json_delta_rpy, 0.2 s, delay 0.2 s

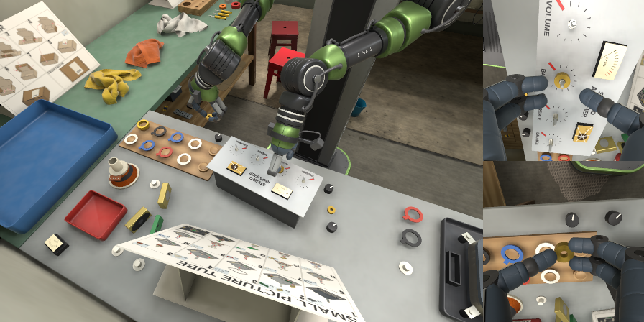R 408 -251 109, 0 1 -100, -16 99 1, 12, tips 0 -16 129, 12 14 131, -12 13 130. L 483 45 149, 0 0 -100, 100 7 0, 34, tips 0 26 129, 12 -25 130, -12 -25 131. Base. Camera 854 176 703, -48 -33 -81, -53 85 -4

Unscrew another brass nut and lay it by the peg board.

{"right": {"position": {"x": -0.3, "y": -20.8, "z": -29.6}, "grip": 0.00}, "left": {"position": {"x": -0.2, "y": -0.2, "z": -0.3}, "rotation": {"roll": 0.2, "pitch": 0.0, "yaw": 0.0}}}
